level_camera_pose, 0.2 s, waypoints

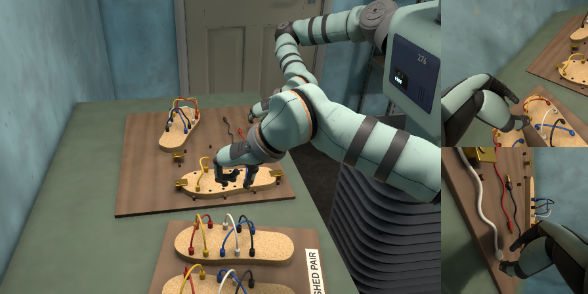R 115 593 1031, -10 82 56, -99 -1 -16, 13, tips 13 21 105, 13 57 105, 5 37 62. L 25 423 515, 5 98 20, 99 -2 -15, 15, tips 12 -20 105, 13 -58 105, 5 -37 62. Base. Camera 632, 0 56 83, 100 0 0
R529648508490582556401499484013t500500500i500500500m500500500 L506606379505598520599498485015t500500500i500500500m500500500 B500500500

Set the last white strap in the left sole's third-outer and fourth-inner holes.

R529652508489582556401499483013t499500500i500501500
